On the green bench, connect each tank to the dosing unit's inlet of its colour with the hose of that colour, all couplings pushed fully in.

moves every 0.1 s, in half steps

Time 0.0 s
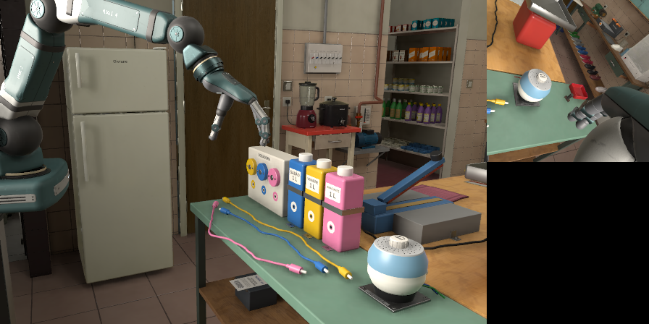C513 R499535467500600500593500463096t515488623i521606624m504606625e390468507

hold
B500500496
B500500484
B500500467
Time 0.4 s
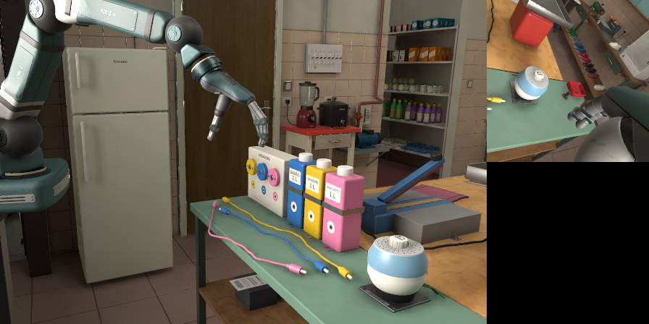C513 R497535463500600500592500461096t515488623i521606624m504606625e390468507

R500500497 B500500451
R500500497 B500500439
R500500497 B500500430
B500500426
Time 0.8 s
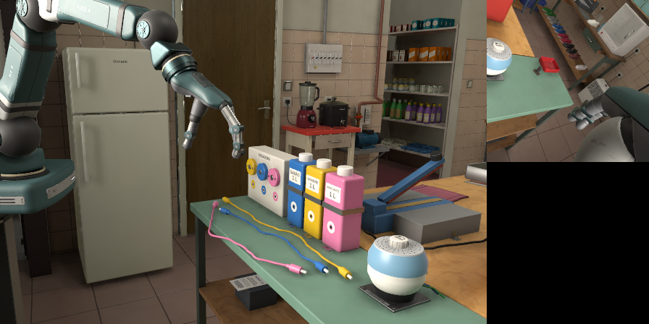C513 R485535435500600500584500445096t515488623i521606624m504606625e387468498

R498500499 B500500426
B500500431
B500500438
B500500449
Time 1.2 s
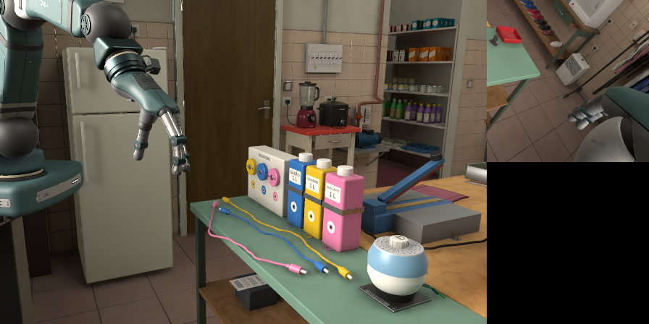C513 R466535409499600500571500430096t515488623i521606624m504606625e382468489

R500500500 B500500464
R502500501 B500500482
B504500495
R502500504 B513500501
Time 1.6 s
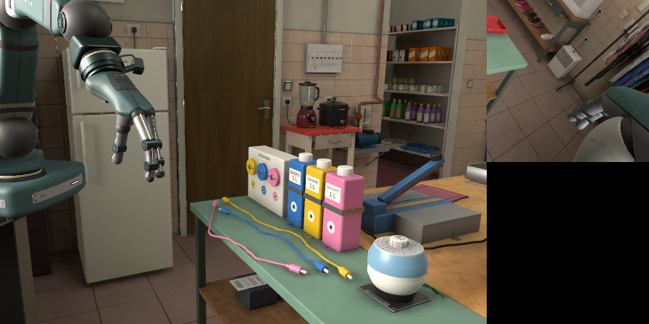C513 R461535403500600500568500427096t515488623i521606624m504606625e380468486

B526500501
R506502499 B539500501
B550500500
B558500500
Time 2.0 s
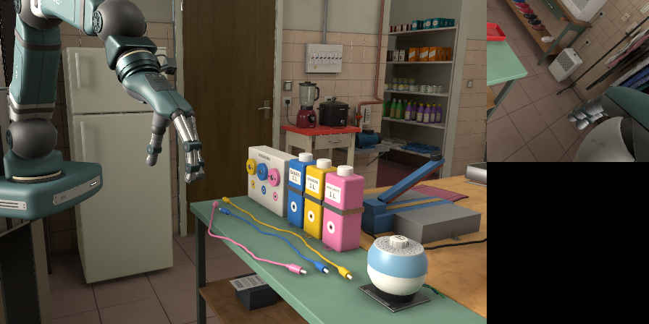C513 R478535400500600500568500427096t515488623i521606624m504606625e394468483

B564500500
B567500500
B567500500
B564500500
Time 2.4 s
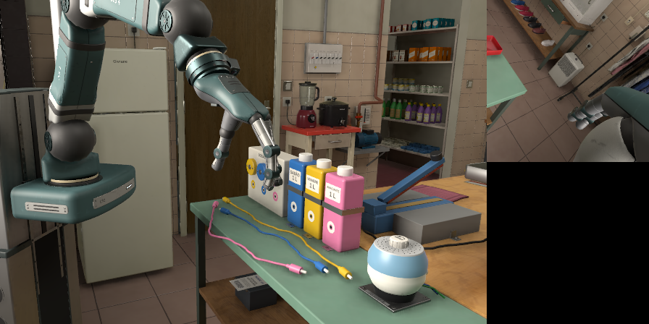C513 R505535394500600500568500427096t515488623i521606624m504606625e421468477

B559500501
B550500501
B540500500
B527500500
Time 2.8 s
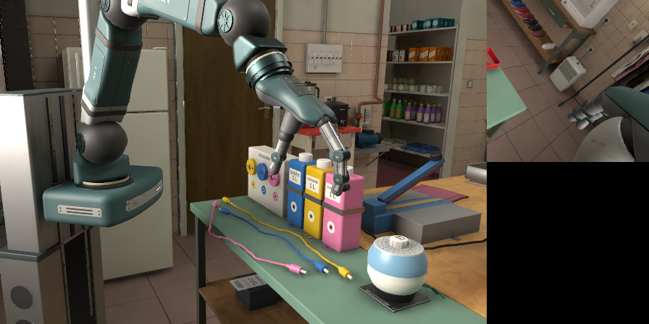C513 R525535389499600500568500427096t515488623i521606624m504606625e441468473

B514500500
hold
hold
hold
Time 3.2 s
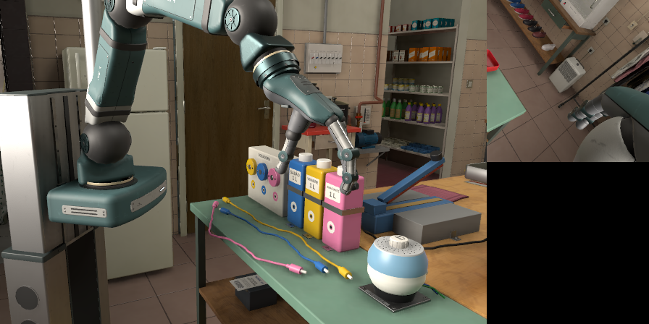C513 R526535389500600500568500427096t515488623i521606624m504606625e445468472

hold
hold
hold
hold
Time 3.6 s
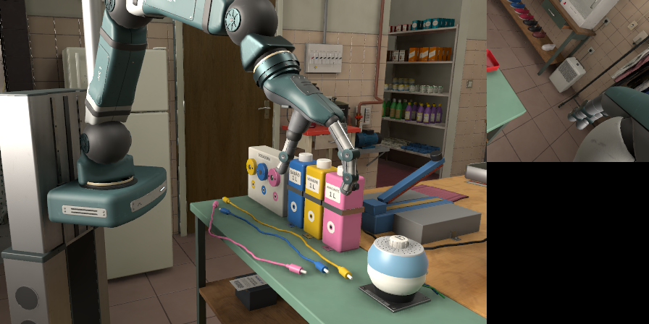C513 R526535389500600500568500427096t515488623i521606624m504606625e445468472

hold
R500502500e501492498
Re502486497
Re502478497
Re503474495
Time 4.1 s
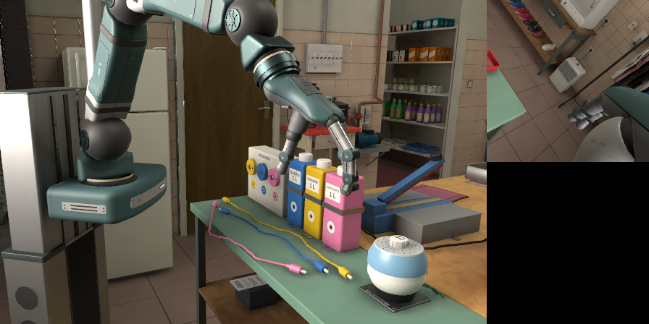C513 R526535389500600500568500427096t515488623i521606624m504606625e445466472

Re506468495
R500502500e507466493
Re507464493
Re509464491
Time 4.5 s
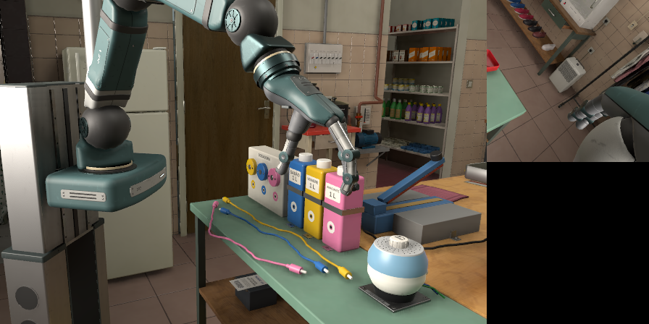C513 R526535389500600500568500427096t515488623i521606624m504606625e446459471

Re509462491
Re509464491
R500500500e509468491
Re507472493
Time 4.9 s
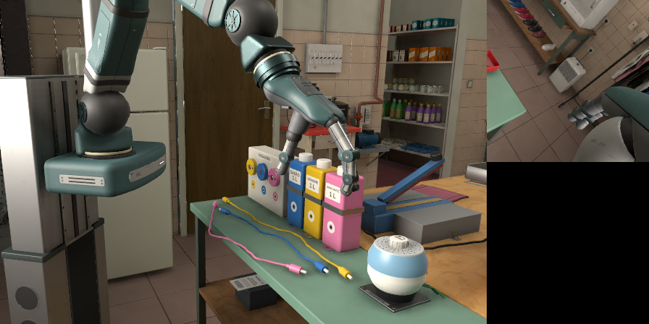C513 R526535389500600500568500427096t515488623i521606624m504606625e448452469

Re507476493
R500498500e505480493
Re503486495
hold
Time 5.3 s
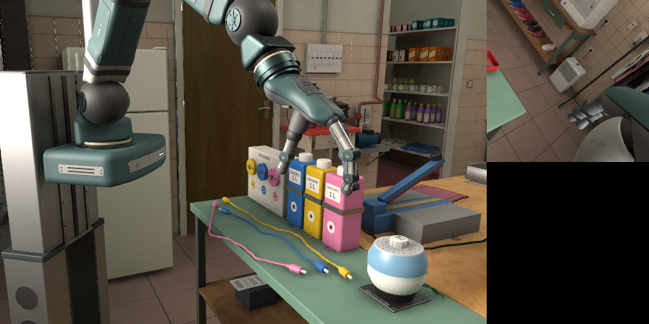C513 R526535389500600500568500427096t515488623i521606624m504606625e449447467

hold
hold
hold
hold
Ri499500500m500495500
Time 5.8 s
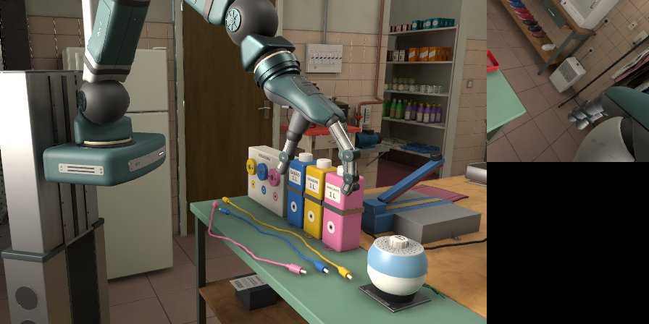C513 R526535389500600500568500427096t515488623i521606624m504606625e449447467

Ri497500500m500471496
Ri495500500m501446477
Ri495500500m502447460
Rm502468455
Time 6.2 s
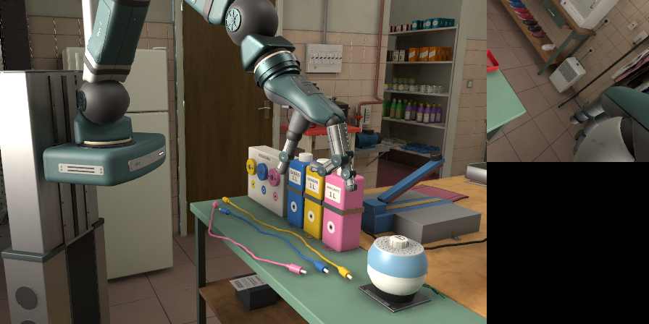C513 R526535389500600500568500427074t515488623i516605624m505549596e449447467

Rm501489470
hold
Rm500499496
hold
R499500502t500502501i500496501
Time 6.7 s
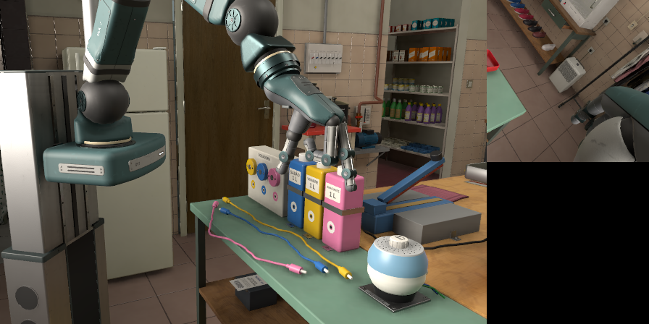C513 R526535389500600500568500427072t515488623i515605624m506544574e449447467

R496504512t500512502i500483502
R495510528501500498500t500512501i500483501
R490518552502498497500t500513500i500487500
R486526576502498497500t500508500i500489500
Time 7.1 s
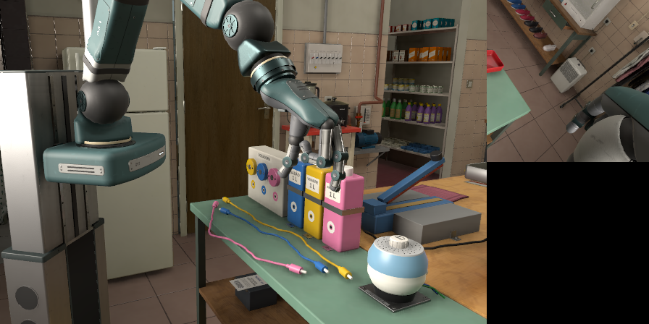C513 R525537395501600500568500427051t515499626i515588625m506543574e448445470

R481534597503496495500i500487500
R478540610503496495500t500503498i500488500
R478544617505494493500t500509499i500488500
R479544620505494493500t500511500i500495500
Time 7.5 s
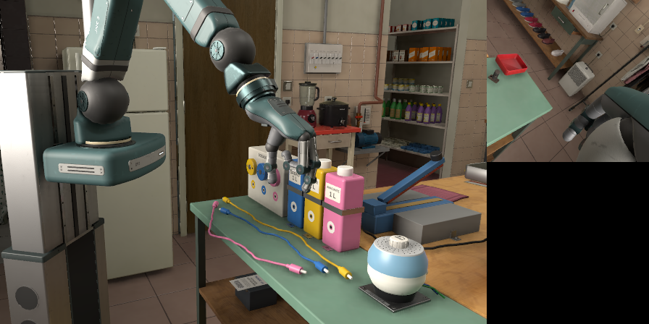C513 R521545416505600502571498429037t515507624i515574625m506543574e443441479

R480544621505492493500t500512500i500495500
R485544622506490495500t500511500
R491544623505486496500t500510500
R496544623505484496500t500502500i500495499
